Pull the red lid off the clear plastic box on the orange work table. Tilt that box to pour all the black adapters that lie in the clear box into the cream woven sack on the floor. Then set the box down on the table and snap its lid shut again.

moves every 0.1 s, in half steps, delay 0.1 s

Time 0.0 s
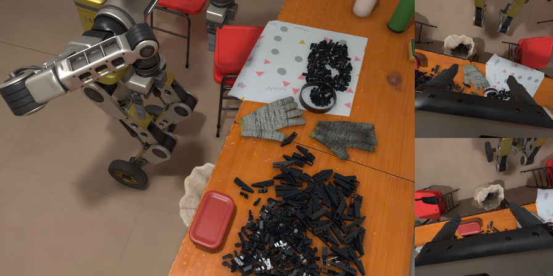C559 R465713407500600500535500594110e400677383 L511711466499600500535501594110e528669535

hold
R500506500 L500506500
R500520500e500520500 L500520500e500518500
R500536500e500536500 L500536500e500536500
R500544500e500544500 L500544500e500544500
R500544500e500542500 L500544500e500544500
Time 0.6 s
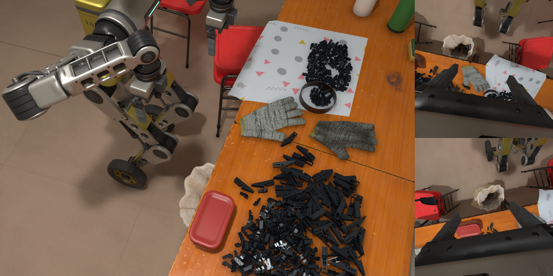C559 R465720407500600500535500594110e400683382 L511718466499600500535501594110e528675535

R500536500e499538502 L500538500e500540500
R500522500e500524503 L500522500e498526499
L500506500
hold
hold
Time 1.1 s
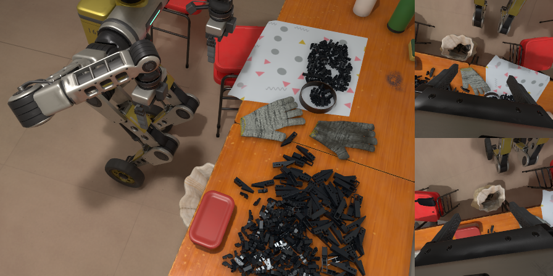C559 R465725407500600500535500594110e400689383 L511723466499600500535501594110e528681535

hold
hold
R513508485500512500500 L496510499495494509500
R530520467500526500500 L490524497491488521500
R550534445502546501500 L485540493485478534500
R565544427502562501500 L478550489479472545500
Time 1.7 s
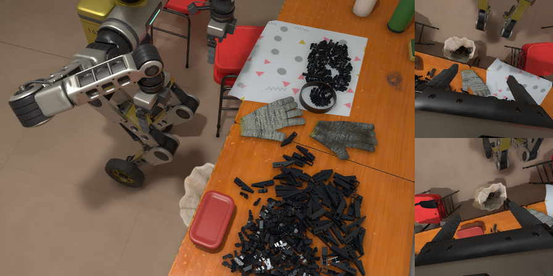C559 R470729402500600500548500588110e403687382 L509727465489599495529508595110e532687539

R574550416500570500500 L476554488476468551500
R576552415500570500500 L476554488477468553500
R577552413500572500500 L477554487474468554500
R577552413500572500500 L479552488474466554500
R578552414501572498500 L479550488477466553500e505592563
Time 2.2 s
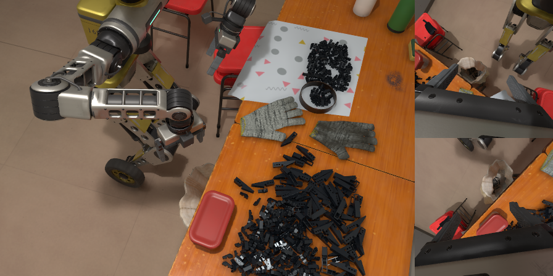C559 R489742379499600502591500541110e421679382 L503742462451580465488534593110e539711554

R578552414500572497500 L480548486477468553500e494592560
R577552413498570499500 L483548486475468552500
R573548421500566500500 L486548489475466552500
R558538439500554497500 L489548488475466552500
R540524458500536497500 L489546488475468552500
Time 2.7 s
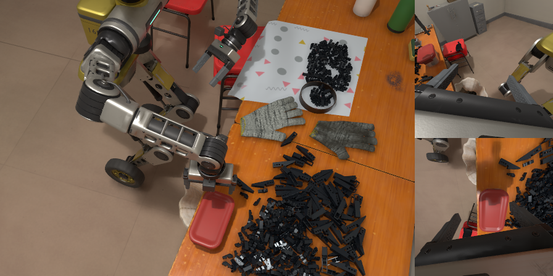C559 R509756357500600504598501478110e446684383 L498755459437539433443535574110e534738569

R521510478498518499500 L489546488475468552500
L492548491475468552500
R502500501 L494548492475468552500
L494544492476468551500
L495536493483474540500
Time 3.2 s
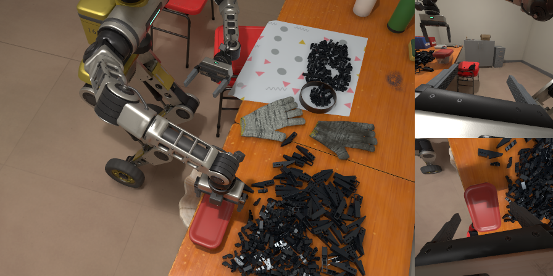C559 R512758353501600503594500467110e449686383 L497768456453493412412513546110e512770576

L497526497488482527500
L498514499494492513500
hold
hold
hold
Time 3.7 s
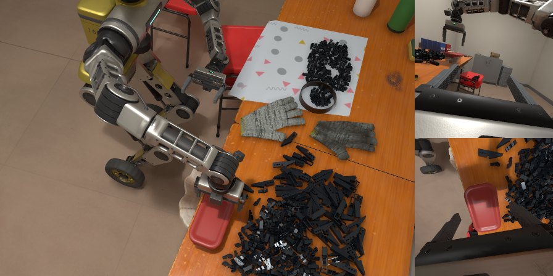C559 R512758353501600503594500467110e449686383 L496772456465479408406500535110e502777576

hold
R495510491
R491522480500502500500
R483540468
R481552463500504500500
R483556473
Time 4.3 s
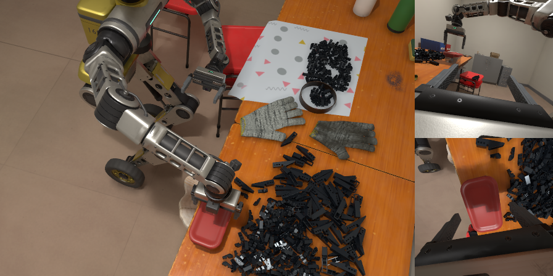C559 R509766347501600503594500465110e449690381 L496772456465479408407500535110e502777576

R492554488
R498548499
R502540504
R502528504
R500516503
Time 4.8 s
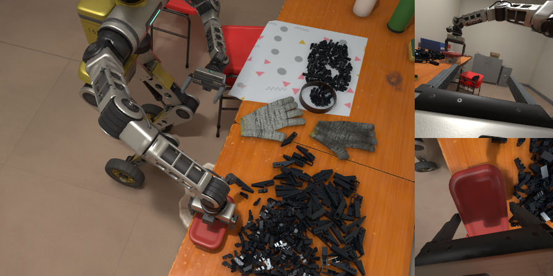C559 R508778346501600503594500465110e451696380 L496772456465479409407500535110e502777576

hold
R500502500501500498469
hold
R500500500500500500500
hold
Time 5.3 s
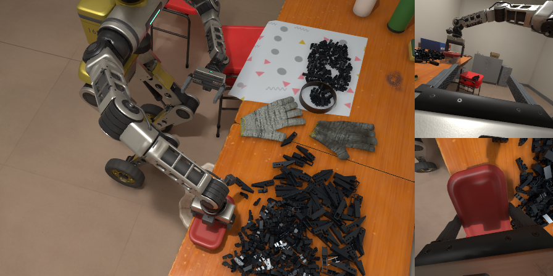C559 R508779346501600503594500465097e451696379 L496772456465479409407500535110e502777576

hold
hold
R498488499
R496472502
R489450514
R480438530
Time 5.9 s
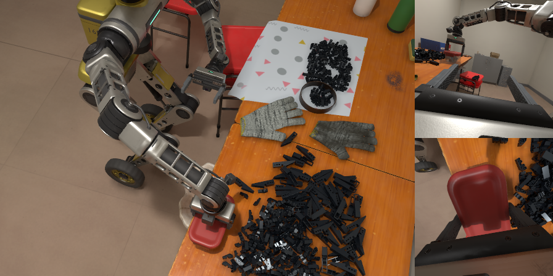C559 R508775347501600503594500465097e448692380 L496772456465479409407500536110e502777576

R475446562
R472466591
R471482608
R470488615
R470490618
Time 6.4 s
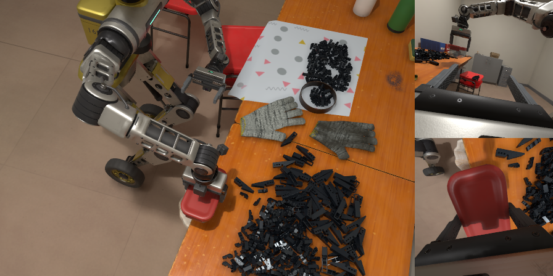C559 R501764368502600503594499465097e434680383 L496772456465479409407500536110e502777576

R472490619
R472492619
R470492618e486480514
R470490618e489492507
R473490618e501494506
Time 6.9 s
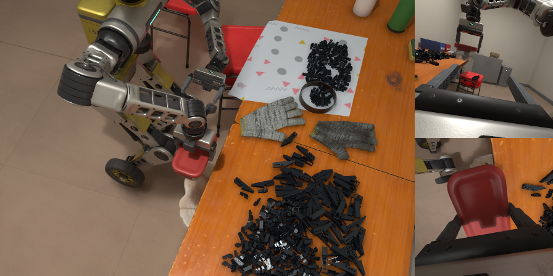C559 R493762400501600503594500465097e430672387 L496772456465479409407500536110e502777576

R474490616e512496505
R474492610e522500502
R478494586e524504499
R487496557e518508497
R496498527e511508496
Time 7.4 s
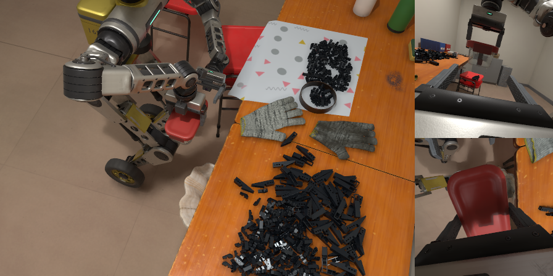C559 R487760427501600502594500465097e434672388 L496772456465479409407500536110e502777576

R498500509
hold
hold
hold
L496496486
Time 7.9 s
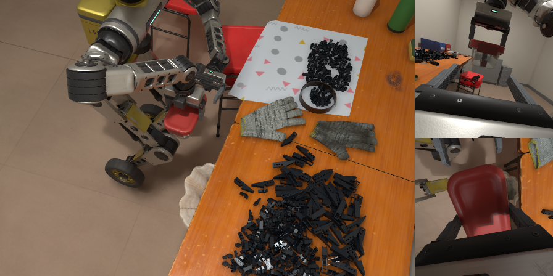C559 R486760429501600503594500465097e435672388 L496772456465479409407500535110e502777576

L487492469
L479488447
L474484431
L471482425
L472482427
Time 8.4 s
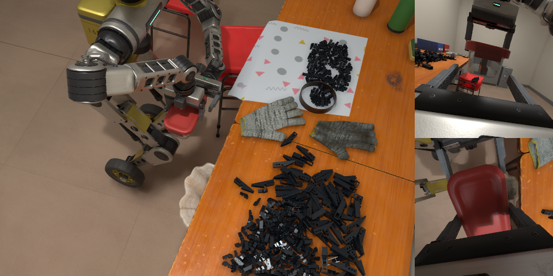C559 R486760429501600503594500465097e435672388 L490769441465479409407500536110e505780563

L477486440
L483490452
L490494468
L494496482
hold
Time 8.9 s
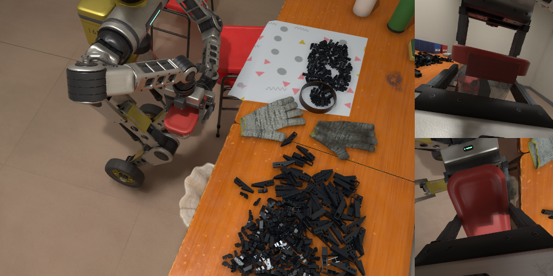C559 R486760429501600503594500465097e435672388 L486766429465479409407500536110e506780551

L498500499500500500460
L500500500500500500460
L500500500500500500460
L499498502500500500484
hold
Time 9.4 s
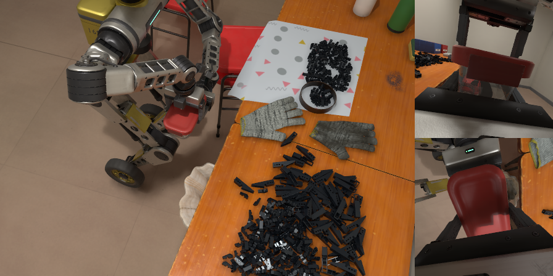C559 R486760430501600503594501465097e435672388 L486766429466479408406500535076e506780551

hold
R503496500
R503488500
R503472500
R505460497
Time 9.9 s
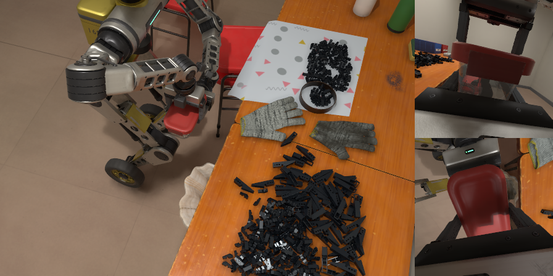C559 R486757430501600503594500465097e434672388 L486766429466479408406499535076e506780551

R524456484 L497500500498500499500
R545462470
R572478453
R594494440e553520495
R599508437e563534490
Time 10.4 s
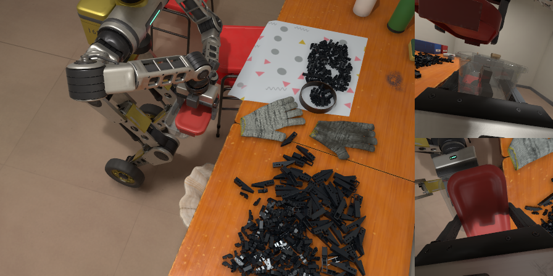C559 R501749420501600504594501465097e439673388 L486766429466479408406500535076e506780551

R591524440e563532495
R571556455
R552586465
R537606474
R529612480
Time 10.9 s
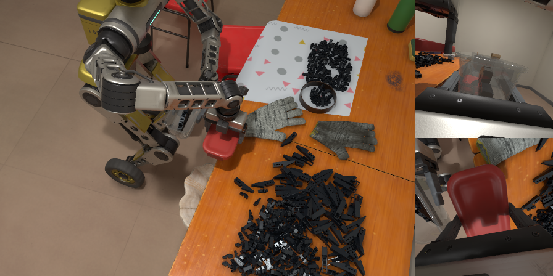C559 R519766408501600504594501465097e455683387 L486766429466479408406500535076e506780551

R520602488
R514586493
R505564497
R500544500
R499524502
